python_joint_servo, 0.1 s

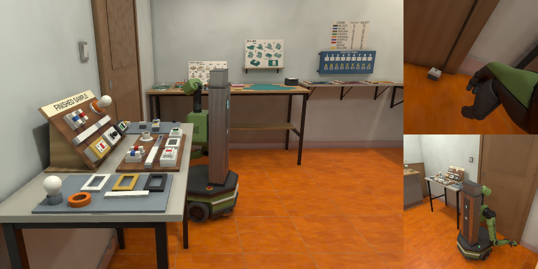R joints -9 22 79 -20 33, 464 -349 88, 28 -2 -96, 91 -30 27, 36, tips 15 21 124, 23 72 125, 6 72 125, -10 40 66. Torso joints 138. Base. Camera -470 2006 1200, 23 -93 -28, -97 -23 -1
arm.servo_j([-0.149, 0.383, 1.372, -0.350, 0.570])
arm.gripper.move(0.036)
arm.move_thumb(0.015, 0.021, 0.124)
arm.move_index(0.023, 0.072, 0.125)
arm.move_middle(0.006, 0.072, 0.125)
arm.move_ring(-0.010, 0.040, 0.066)
torso.move(0.138)
base.move(0.000, 0.000, 0.000)

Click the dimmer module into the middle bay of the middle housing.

arm.servo_j([-0.150, 0.384, 1.374, -0.350, 0.571])
base.move(0.017, 0.000, 0.009)
